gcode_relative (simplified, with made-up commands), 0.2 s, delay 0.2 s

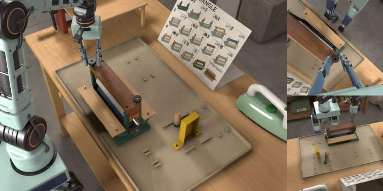R 370 210 227, 0 0 -100, -83 55 0, 35. Base. Camera -9 -695 1112, 37 55 -75, 83 -56 0

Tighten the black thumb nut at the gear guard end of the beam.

G91 G1 X0.1 Y-0.1 Z-0.4 A0.0 B0.0 C23.1 S35.0
